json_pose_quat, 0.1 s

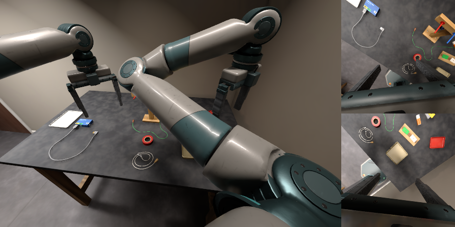R 297 -429 1158, 0 0 -100, 0 -100 0, 128. L 647 -79 1123, 0 0 -100, 0 -100 0, 128. Base. Camera 127 -51 1440, 63 -46 -62, -59 -81 0
{"right": {"position": [0.297, -0.429, 1.158], "rotation": [0.000, -1.000, 0.000, 0.002], "gripper": 0.128}, "left": {"position": [0.647, -0.079, 1.123], "rotation": [0.000, -1.000, -0.001, 0.001], "gripper": 0.128}, "base": [0.000, 0.000, 0.000]}

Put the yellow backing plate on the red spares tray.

{"right": {"position": [0.295, -0.430, 1.158], "rotation": [0.000, -1.000, 0.000, 0.000]}, "left": {"position": [0.645, -0.080, 1.124], "rotation": [0.000, -1.000, -0.001, 0.000]}}
